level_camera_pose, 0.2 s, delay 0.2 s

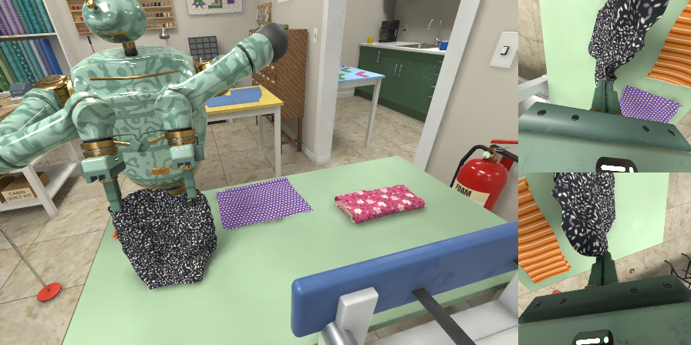R -347 351 468, 7 96 -27, 23 -28 -93, 2. L -183 353 512, 7 96 -28, -24 28 93, 2. Base. Camera 1338, -3 51 86, 100 5 0
R413588367507596473523472407002 L454588378507596472476528593002 B500500500

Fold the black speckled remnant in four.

R410569372510591460522459411003 L452570384510591460478542588004
